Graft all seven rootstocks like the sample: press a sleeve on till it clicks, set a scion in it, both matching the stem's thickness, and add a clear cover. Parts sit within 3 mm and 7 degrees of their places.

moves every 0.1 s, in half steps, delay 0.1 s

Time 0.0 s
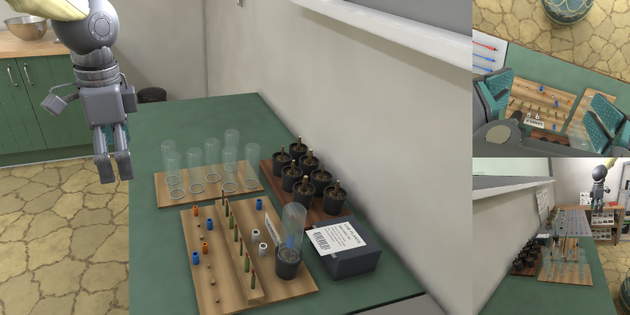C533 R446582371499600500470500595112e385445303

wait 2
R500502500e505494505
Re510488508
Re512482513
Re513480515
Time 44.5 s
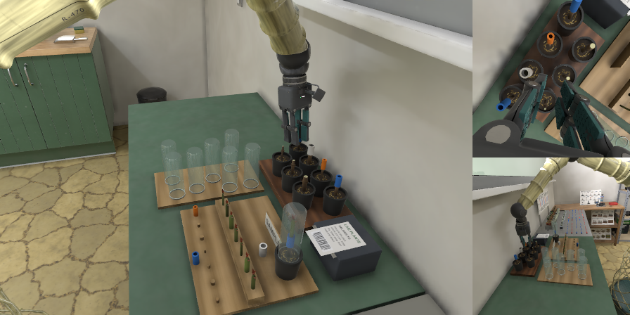C533 R539617450510598485416500446026e486486375

R427512423505522503500e497450448
R429514421503520503500
R429514423503520505500
R429514423505522505500
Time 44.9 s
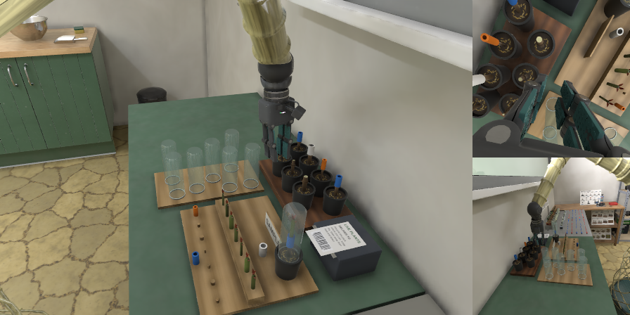C533 R524620434506599488409501459026e484475365

R429512423505522503500
R429512423503520503500e485460466
R429512423503520503500
R431514424505520503500
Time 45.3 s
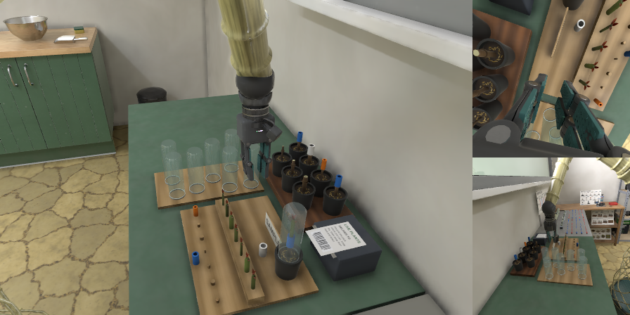C533 R508623417503600492403501475026e480465358

R431514424505520503500
R429512423503520503500
R428512425504520501500
R428512425504520501500
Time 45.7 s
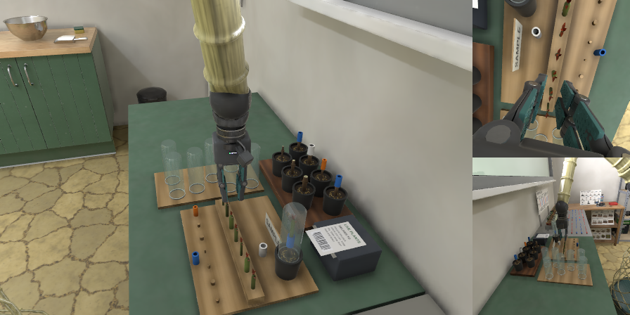C533 R495625402501600495401500488026e476459356

R430514425504520501500
R434514428504520501500
R441520434504518501500
R459540454502512500500
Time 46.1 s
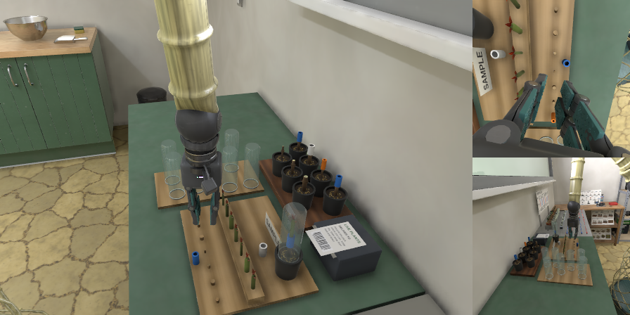C533 R480628386501600499400501503026e468453361

R478558477500506502500
R493554494500502502500
R500538498
R500516500
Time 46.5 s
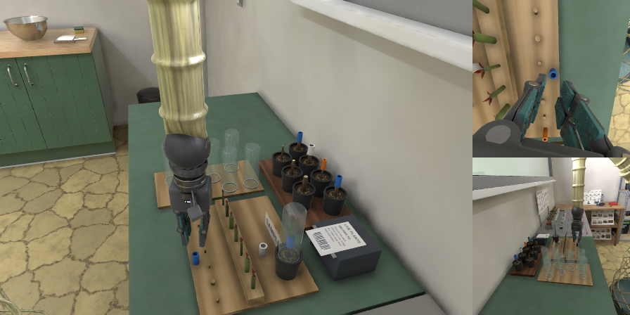C533 R476639381500600500400500507026e468460374

hold
R498498502
hold
R500502498
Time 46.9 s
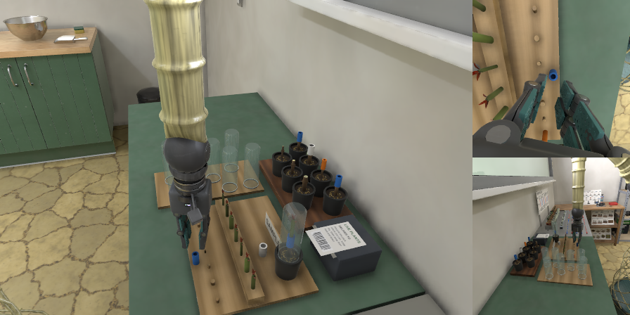C533 R476640381500600500400500507026e468462376

R500512498
R498522500
R498536500
R500544500
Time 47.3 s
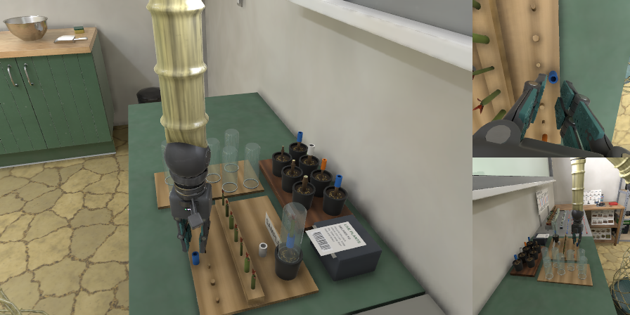C533 R476644381500600500400500507026e469464378

R500534500
R500518500
hold
hold
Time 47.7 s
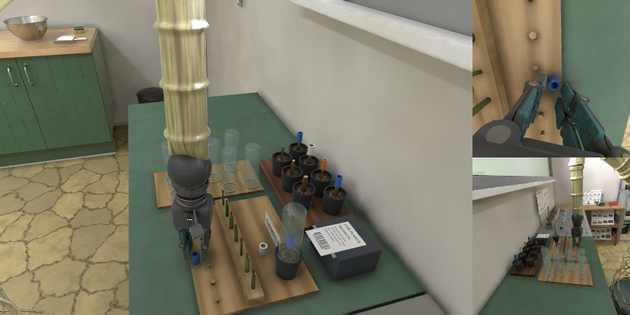C533 R476650381500600500400500507026e471472385

R500500500500500500474
hold
hold
hold
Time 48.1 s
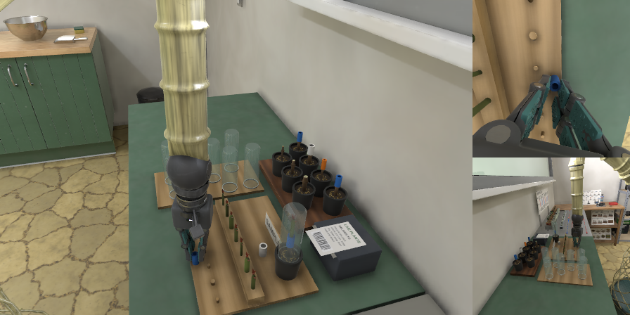C533 R476650381500600500400500507015e471472385

hold
hold
R498486500
R500466502
R508440508
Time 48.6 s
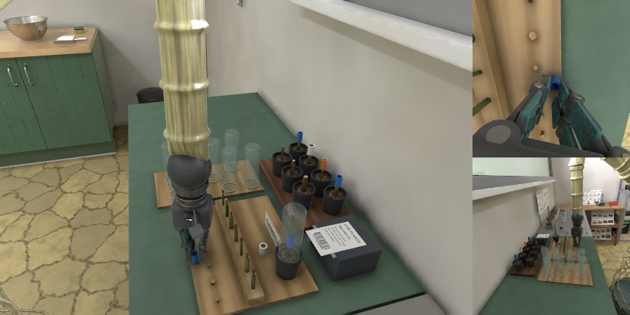C533 R476649381500600500400500507015e470471384

R519422518
R536422534500506500500
R552434552500514500500e513462404
R566450565500524500500
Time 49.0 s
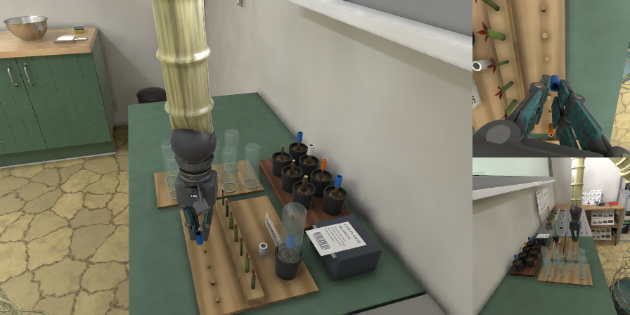C533 R480634385500600500400500509015e469457368

R571464571500530500500
R574474573500530500500
R574482575502526500500
R576486576502524498500
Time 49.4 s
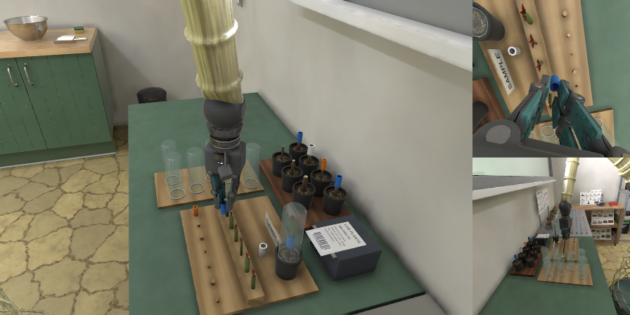C533 R497625402500600499405500531015e475458357

R576488574500526498500
R576488574500526498500
R576488576502524498500e520534521
R576486574502524498500e521538525
